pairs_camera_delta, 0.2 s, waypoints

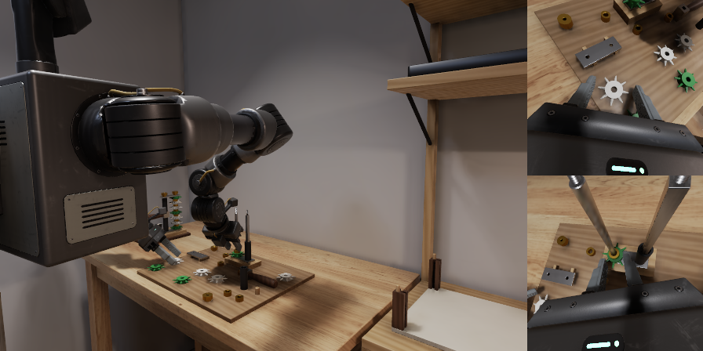R -97 229 1088, 27 65 71, 93 3 -38, 29. L -295 268 1114, 72 69 11, 4 11 -99, 67. Base. Camera 418, -2 -99 -11

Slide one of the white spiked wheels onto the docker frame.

R: position x=+0 y=+2 z=-15 rotation rx=-2.6 ry=-9.8 rz=-0.4 | L: position x=+0 y=+6 z=+1 rotation rx=+0.0 ry=-0.1 rz=+0.1 | base forward=+0 left=+0 turn_left=+0.0
